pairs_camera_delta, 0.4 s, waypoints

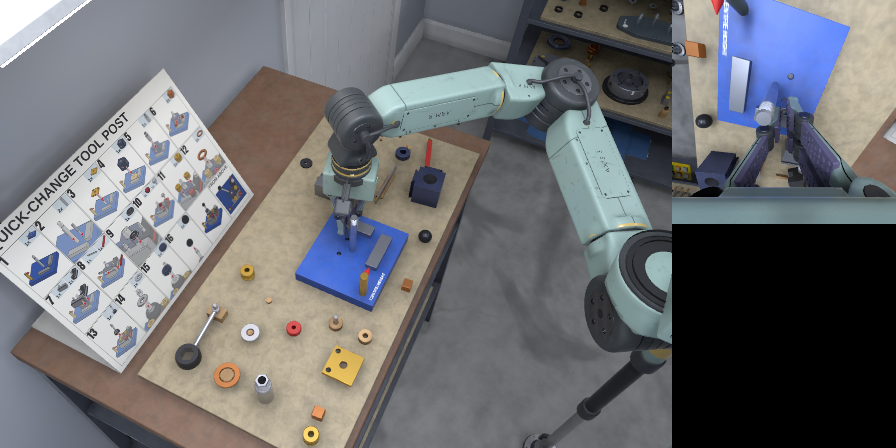R 23 -5 1032, -1 60 80, -98 -16 11, 6. Base. Camera 906, 1 -60 -80

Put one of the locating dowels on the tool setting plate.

position x=+0 y=+3 z=+4 rotation rx=+0.0 ry=-0.1 rz=+0.1 grip=-6 | base forward=+0 left=+0 turn_left=+0.0
